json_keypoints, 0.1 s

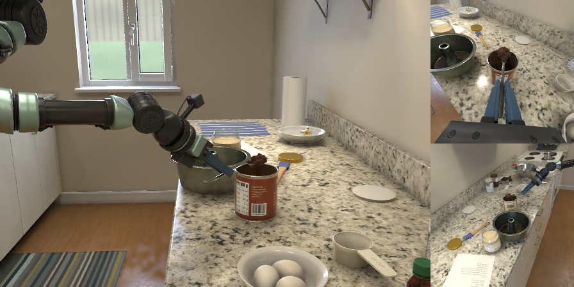R 399 263 1043, 9 78 -62, 100 -10 1, 9. Camera 937 -353 1319, -65 71 -26, 74 68 0
{"arm": {"points": [388.5, 169.2, 1117.3, 384.3, 264.4, 1043.0, 413.2, 261.6, 1043.4]}}

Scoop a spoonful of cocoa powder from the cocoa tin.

{"arm": {"points": [388.0, 166.2, 1115.4, 388.8, 263.7, 1044.7, 408.7, 261.7, 1045.0]}}
